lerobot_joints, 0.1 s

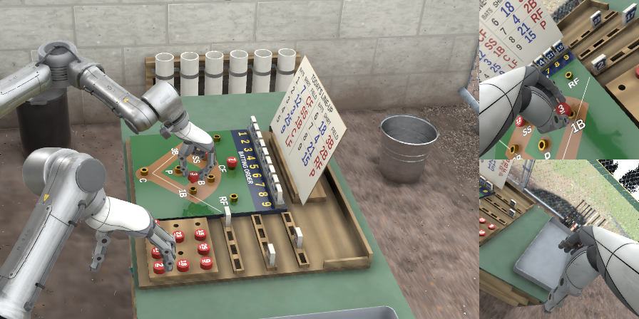R joints 82 88 -35 111 -88 97 -135, 493 -301 1190, 0 0 -100, 100 0 0, 104, tips 9 -10 133, 25 112 135, 7 113 135, -11 113 131. L joints 74 69 -69 111 67 -72 63, 682 272 944, -14 0 -99, -99 0 14, 23, tips 15 -30 134, 25 -70 135, 7 -68 135, -11 -47 60. Torso joints 621. Base. Camera 474 -1216 2039, 18 80 -57, 98 -18 5
{"right_j1.pos": 82.4, "right_j2.pos": 87.9, "right_j3.pos": -35.5, "right_j4.pos": 110.7, "right_j5.pos": -87.9, "right_j6.pos": 96.7, "right_j7.pos": -135.4, "right_grip.pos": 100, "right_thumb_x.pos": 8.8, "right_thumb_y.pos": -10.0, "right_thumb_z.pos": 133.1, "right_index_x.pos": 24.9, "right_index_y.pos": 112.3, "right_index_z.pos": 134.9, "right_middle_x.pos": 6.5, "right_middle_y.pos": 112.7, "right_middle_z.pos": 135.3, "right_ring_x.pos": -11.4, "right_ring_y.pos": 113.1, "right_ring_z.pos": 131.3, "left_j1.pos": 74.3, "left_j2.pos": 68.7, "left_j3.pos": -68.9, "left_j4.pos": 111.1, "left_j5.pos": 67.3, "left_j6.pos": -72.0, "left_j7.pos": 62.7, "left_grip.pos": 22, "left_thumb_x.pos": 15.2, "left_thumb_y.pos": -30.2, "left_thumb_z.pos": 134.0, "left_index_x.pos": 25.2, "left_index_y.pos": -69.5, "left_index_z.pos": 135.3, "left_middle_x.pos": 7.0, "left_middle_y.pos": -68.5, "left_middle_z.pos": 135.0, "left_ring_x.pos": -10.8, "left_ring_y.pos": -47.1, "left_ring_z.pos": 60.1, "t1.pos": 620.8, "forward.pos": 0.0, "left.pos": 0.0, "turn_left.pos": 0.0}

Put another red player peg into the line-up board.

{"right_j1.pos": 82.4, "right_j2.pos": 87.9, "right_j3.pos": -35.5, "right_j4.pos": 110.7, "right_j5.pos": -87.9, "right_j6.pos": 96.8, "right_j7.pos": -135.4, "right_grip.pos": 100, "right_thumb_x.pos": 8.8, "right_thumb_y.pos": -9.9, "right_thumb_z.pos": 133.1, "right_index_x.pos": 24.9, "right_index_y.pos": 112.2, "right_index_z.pos": 134.9, "right_middle_x.pos": 6.5, "right_middle_y.pos": 112.7, "right_middle_z.pos": 135.4, "right_ring_x.pos": -11.4, "right_ring_y.pos": 113.0, "right_ring_z.pos": 131.4, "left_j1.pos": 73.0, "left_j2.pos": 68.6, "left_j3.pos": -69.0, "left_j4.pos": 110.8, "left_j5.pos": 66.9, "left_j6.pos": -70.4, "left_j7.pos": 61.7, "left_grip.pos": 7, "left_thumb_x.pos": 14.3, "left_thumb_y.pos": -44.2, "left_thumb_z.pos": 130.7, "left_index_x.pos": 24.1, "left_index_y.pos": -62.6, "left_index_z.pos": 133.3, "left_middle_x.pos": 6.8, "left_middle_y.pos": -61.7, "left_middle_z.pos": 132.2, "left_ring_x.pos": -10.8, "left_ring_y.pos": -46.5, "left_ring_z.pos": 60.4, "t1.pos": 620.7, "forward.pos": 0.1, "left.pos": 0.0, "turn_left.pos": 0.0}
